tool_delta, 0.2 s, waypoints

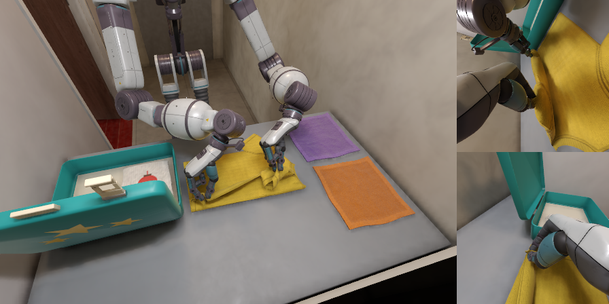R -70 629 343, 11 89 -45, -96 -2 -27, 0, tips 22 49 151, 25 70 153, 9 56 78. L 182 597 443, 20 82 -54, 89 8 45, 0, tips 13 -52 153, 25 -65 155, 8 -56 78. Base. Camera 690, 1 76 65, 100 -2 0

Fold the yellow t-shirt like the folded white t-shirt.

R509501501500500501500t502518493i503482493m500499500 L485496500500500500501t509485496i502514495m500500500
